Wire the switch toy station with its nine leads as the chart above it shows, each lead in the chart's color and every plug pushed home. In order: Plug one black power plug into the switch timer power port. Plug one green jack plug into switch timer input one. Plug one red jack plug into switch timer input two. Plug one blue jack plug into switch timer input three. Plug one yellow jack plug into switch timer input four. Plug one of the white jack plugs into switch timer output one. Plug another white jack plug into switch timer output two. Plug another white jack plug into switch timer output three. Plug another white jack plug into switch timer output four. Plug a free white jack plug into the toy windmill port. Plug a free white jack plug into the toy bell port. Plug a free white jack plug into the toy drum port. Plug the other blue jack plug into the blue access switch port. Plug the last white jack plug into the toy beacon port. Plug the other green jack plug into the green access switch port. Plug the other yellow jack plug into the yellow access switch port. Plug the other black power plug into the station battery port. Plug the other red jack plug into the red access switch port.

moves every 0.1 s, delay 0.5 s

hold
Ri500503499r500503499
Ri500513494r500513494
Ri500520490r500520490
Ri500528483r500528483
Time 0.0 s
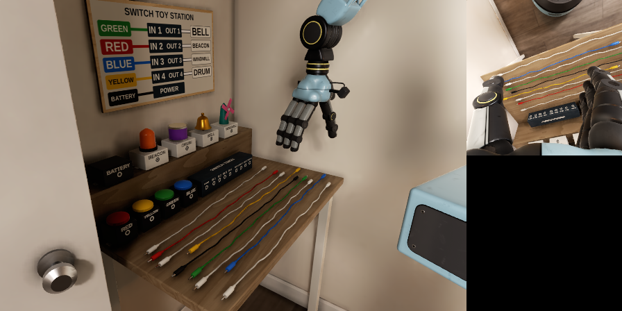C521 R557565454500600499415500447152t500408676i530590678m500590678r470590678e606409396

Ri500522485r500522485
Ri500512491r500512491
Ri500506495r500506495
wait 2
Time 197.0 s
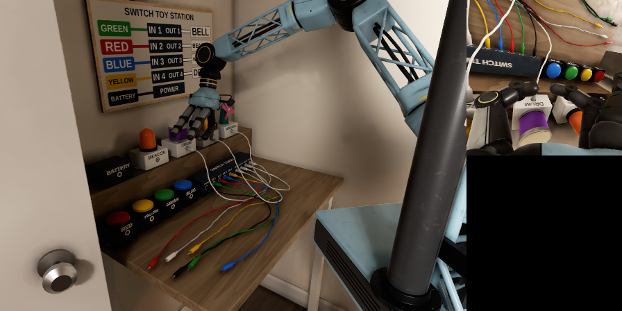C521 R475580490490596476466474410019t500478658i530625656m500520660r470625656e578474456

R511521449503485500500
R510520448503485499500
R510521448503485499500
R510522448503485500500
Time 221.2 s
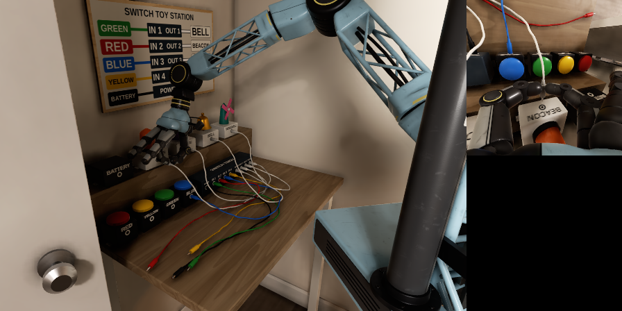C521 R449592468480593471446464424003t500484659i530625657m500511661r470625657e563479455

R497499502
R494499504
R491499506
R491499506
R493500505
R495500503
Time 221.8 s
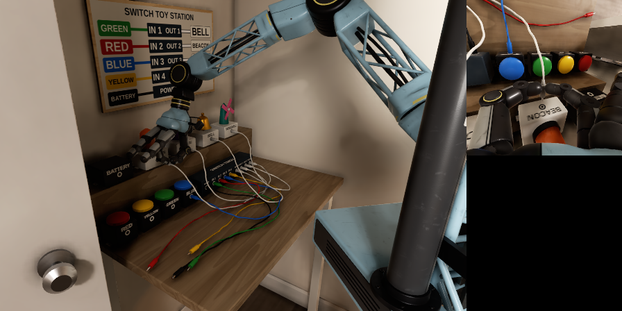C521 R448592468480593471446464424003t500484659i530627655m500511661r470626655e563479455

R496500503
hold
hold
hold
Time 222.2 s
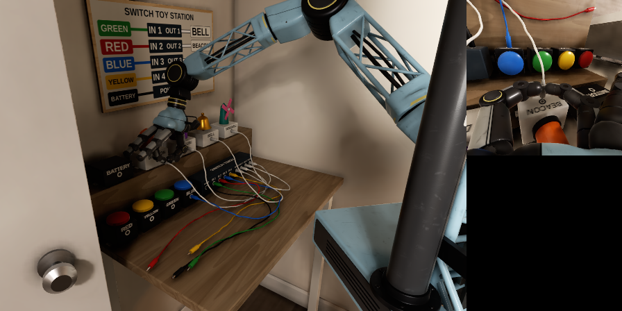C521 R445592470480593470446464424003t500484659i530627655m500511661r470626655e561481456

hold
R497499502
R495499504
R493499506
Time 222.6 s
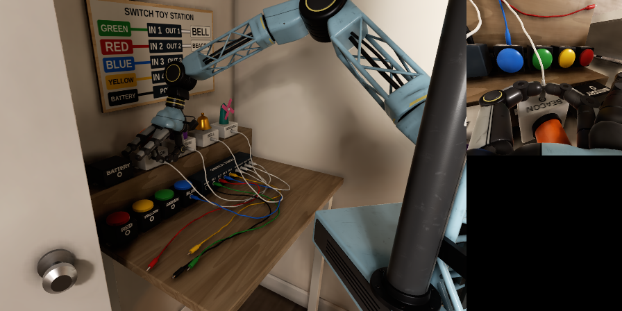C521 R444592471480593471446464424003t500484659i530627655m500511661r470626655e559483456

R492499506
R493499505
hold
R497499503
R498499502
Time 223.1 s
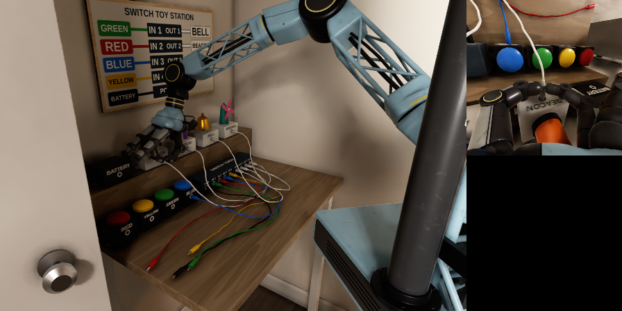C521 R444592471480593470446464424003t500484659i530627655m500511661r470626655e558484456

hold
R498499501
hold
hold
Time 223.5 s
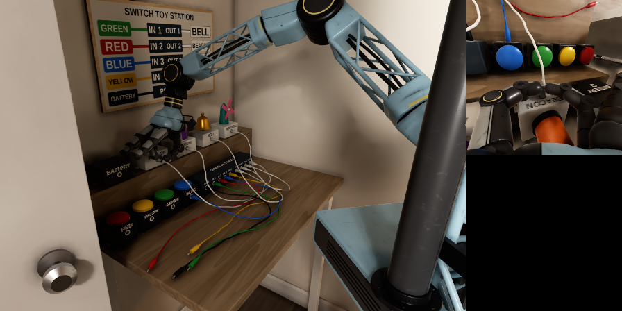C521 R443592472480593470446464424003t500484659i530627655m500511661r470626655e558484456

R499499501t500513491m500479486
R500499500t500499500m500499500
Rm500501500
Rt500499500
R500500500t500499500m500501500
Rt500498500m500502500
Rt500494500m500506500
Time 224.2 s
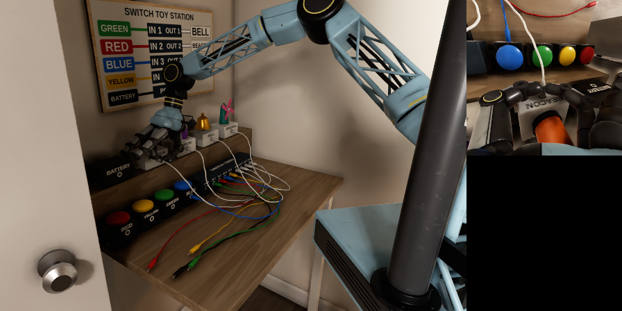C521 R443591472480593470446464424003t500484659i530627655m500510661r470626655e558484456

Rt500492499i500499501m500509499r500499501
Rt500495499m500507499
Rt500499499
Ri500499501m500501500r500499501
hold
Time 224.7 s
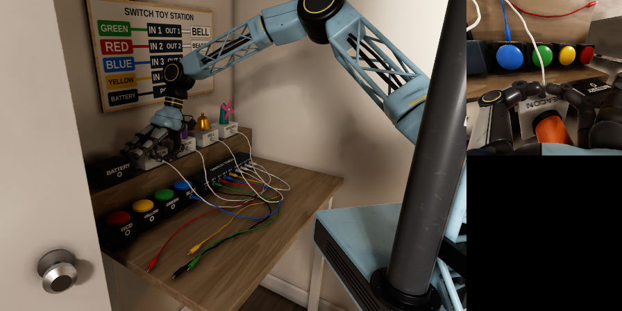C521 R443591472480593471446464424007t500482659i530627655m500512661r470626655e558484456

hold
R502497500
R504494500501500500500
R508487499502499499500
R512482497503497498500
R518476491504491497500
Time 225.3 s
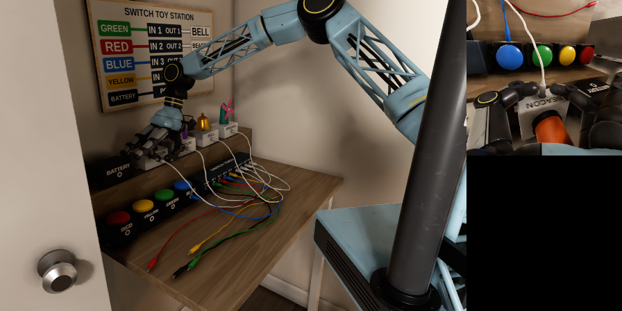C521 R443591472480593471446464424019t500477658i530625656m500520660r470625656e558484456

R523475484504485497500
R522481479504482498500
R519492476503481498500
R514503473503480498500
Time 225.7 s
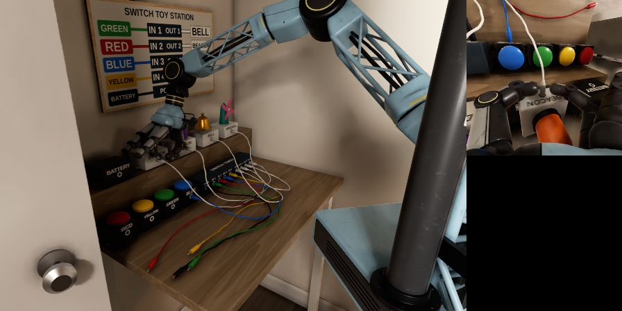C521 R445588472481594472446466423019t500478658i530625657m500520660r470625657e560480454

R511510472503481498500
R509514470503481499500
R508516470503481499500
R508518470503481499500
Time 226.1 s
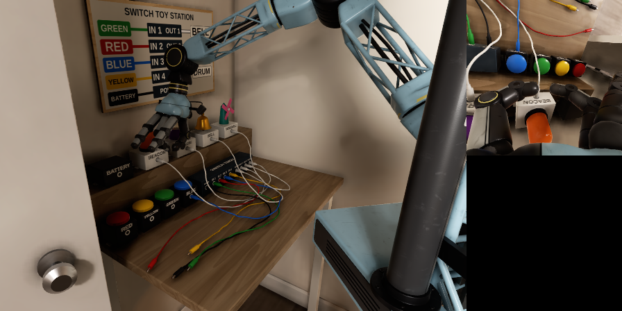C521 R453580465488596475463472411019t500478658i530625657m500520660r470625657e565472449

R508518470502481499500
R509518470502481500500
R509517470503481500500
R508517469503481500500
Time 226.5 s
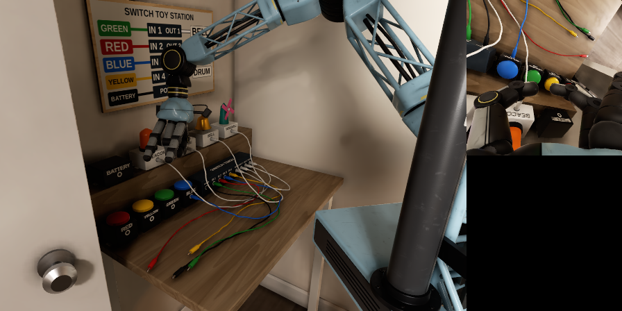C521 R458584454497597477488477403019t500478658i530625657m500520660r470625657e564471447

R507517469503481501500
R508519470503481501500
R510518470503481501500
R509518468502481501500
